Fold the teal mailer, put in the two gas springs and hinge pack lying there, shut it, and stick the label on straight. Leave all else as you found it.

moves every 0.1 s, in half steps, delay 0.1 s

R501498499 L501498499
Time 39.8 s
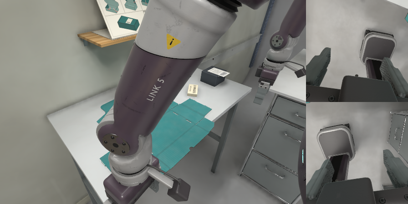C536 R613604399501600500564500577094e620480381 L492602295501600500564500577094e528486284

B505502497
B517506489
B532511479
B543514471
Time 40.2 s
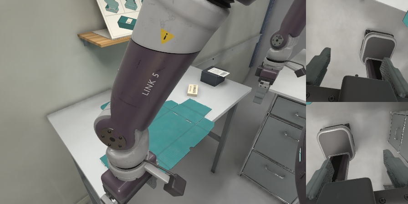C536 R612603400500600500565500576094e619480382 L489601298500600500566500575094e525486286

B547515469
B543514472
B531511479
B515505490
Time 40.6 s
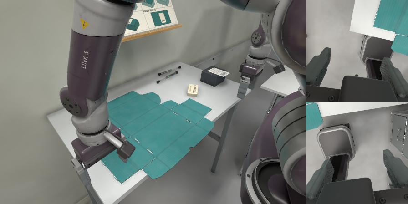C536 R600604410501600499572500570094e608480389 L469603318501600499572500569094e507486302

R517496491
hold
hold
hold
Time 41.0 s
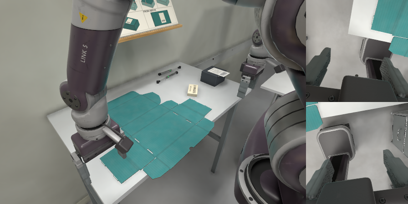C536 R602603409500600500572500569094e607479391 L470602318500600500573500569094e504486305

hold
hold
hold
hold
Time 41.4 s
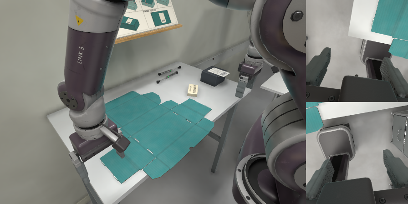C536 R600604410501600499572500569094e606480391 L468603320501600499573500569094e503486305

R465510513 L503510532
R422522533499500502500 L497524570503500500500
R399530543498500503500 L491532591
R398530545499500504497 L491530591503500500497
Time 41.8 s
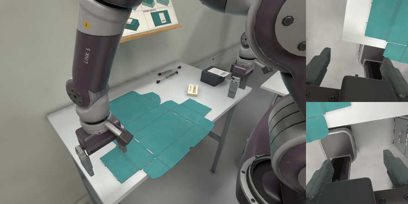C536 R591607414500600499572500569094e601483394 L468605328501600500573499569094e502489310

R401528540 L496530588503500500500
R406526537 L498528584503500500497
R408526535499500504500 L500526583506500499500
R402526539 L497528586
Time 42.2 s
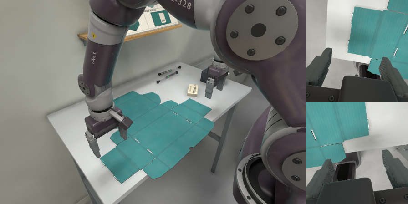C536 R570613423500600499572501569091e588491398 L466612347501600501572498569090e500497321

R401528540501500506500 L496532588
R401530540501500506497 L494534586503500500500
R405536538 L495538582
R409542536 L496544578504500501500
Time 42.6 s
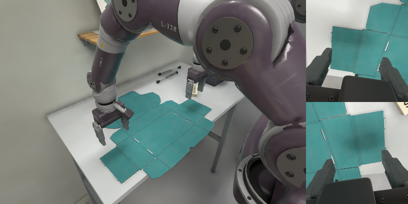C536 R550619432497600498572503569088e577503402 L465619365502600502572497569090e499508331

R415552536500500503500 L498554572
R419560534 L497560566
R423566532 L497564563
R427564530 L498560559
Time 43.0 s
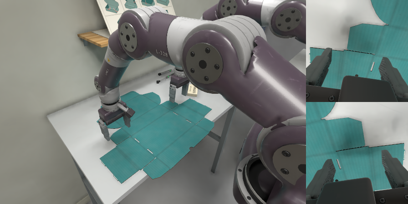C536 R532631440497600498572504569088e568520405 L464631379502600503572496569090e498523340

R455540519 L500538536
R484514505
R500498497502500504500 L503498500
hold
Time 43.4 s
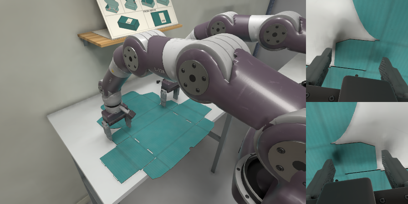C536 R524638443497600498572504569088e563536406 L464638386502600504572496569090e499535344

hold
hold
hold
R506504495 L500510490
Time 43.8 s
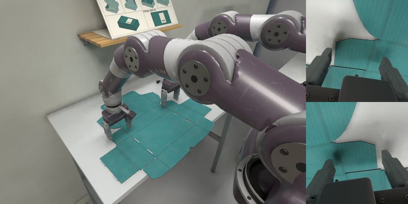C536 R524638443496600498572504569088e564535406 L464638386502600504572496569090e499535344

R510510490 L502522484
R509518492 L504528485
R504522495 L502524494
R502516497 L501516498
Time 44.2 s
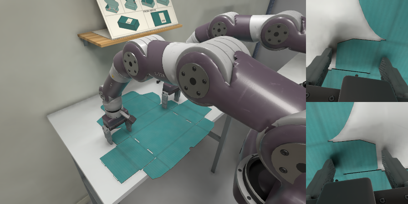C536 R525641442496600498572504569088e564536406 L464642384502600504572496569089e498537343

R501508498
hold
R501508498
L503510500
